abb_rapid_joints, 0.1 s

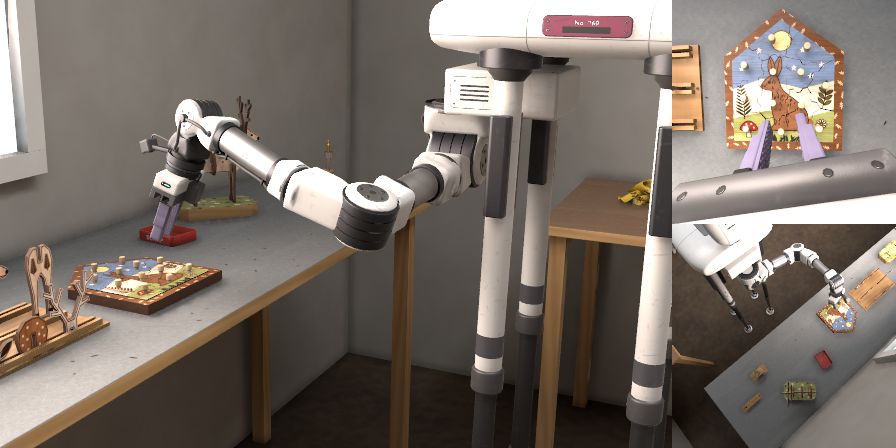R joints -90 82 70 105 101 92 -22, 690 332 966, 35 6 -93, 19 -98 1, 30. Torso joints 606. Base. Camera -262 1586 1385, 42 -87 -25, -90 -43 1
MoveAbsJ [-89.7,81.7,70.2,104.6,101.4,91.6,-22.1], vmax, fine, tool0;
g_MoveTo 30.3;
Set_torso [606.4];
Set_base [0.0,0.0,0.0];

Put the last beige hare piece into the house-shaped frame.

MoveAbsJ [-85.6,85.4,69.0,102.2,101.3,94.7,-33.1], vmax, fine, tool0;
Set_base [0.0,0.2,0.0];
